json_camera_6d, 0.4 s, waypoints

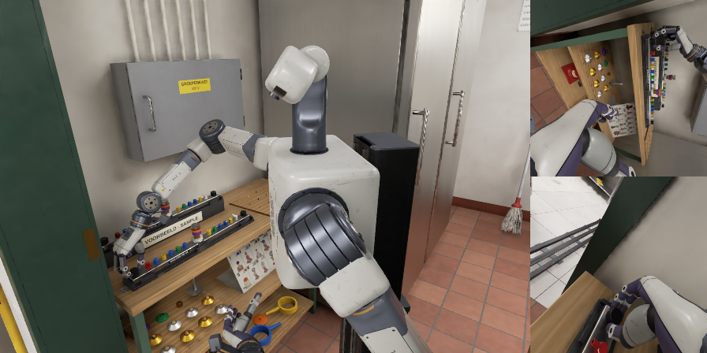R -422 300 1019, 5 94 34, -60 30 -74, 22, tips 15 27 125, 24 64 125, 6 63 125, -10 43 56, -22 42 51. L -56 342 850, 21 -57 79, 64 -53 -56, 96, tips 15 12 123, 21 -106 124, 4 -106 125, -13 -107 122, -28 -104 102. Base. Camera 662, -4 -94 -34
{"right": {"position": [-0.422, 0.300, 1.019], "rotation": [0.799, 0.173, -0.576, -0.600, 0.301, -0.741], "gripper": 0.022, "thumb": [0.015, 0.027, 0.125], "index": [0.024, 0.064, 0.125], "middle": [0.006, 0.063, 0.125], "ring": [-0.010, 0.043, 0.056], "little": [-0.022, 0.042, 0.051]}, "left": {"position": [-0.056, 0.342, 0.850], "rotation": [-0.740, -0.625, -0.248, 0.637, -0.534, -0.556], "gripper": 0.096, "thumb": [0.015, 0.012, 0.123], "index": [0.021, -0.106, 0.124], "middle": [0.004, -0.106, 0.125], "ring": [-0.013, -0.107, 0.122], "little": [-0.028, -0.104, 0.102]}, "base": [0.000, 0.000, 0.000]}

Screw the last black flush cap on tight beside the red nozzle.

{"right": {"position": [-0.422, 0.299, 1.019], "rotation": [0.997, -0.016, -0.077, -0.067, 0.343, -0.937], "gripper": 0.027, "thumb": [0.015, 0.025, 0.125], "index": [0.023, 0.065, 0.125], "middle": [0.006, 0.067, 0.125], "ring": [-0.010, 0.042, 0.058], "little": [-0.021, 0.041, 0.051]}, "left": {"position": [-0.057, 0.341, 0.850], "rotation": [-0.741, -0.624, -0.248, 0.636, -0.535, -0.556], "gripper": 0.096, "thumb": [0.015, 0.012, 0.123], "index": [0.021, -0.106, 0.124], "middle": [0.004, -0.106, 0.125], "ring": [-0.013, -0.107, 0.122], "little": [-0.028, -0.104, 0.102]}, "base": [0.000, 0.000, 0.000]}
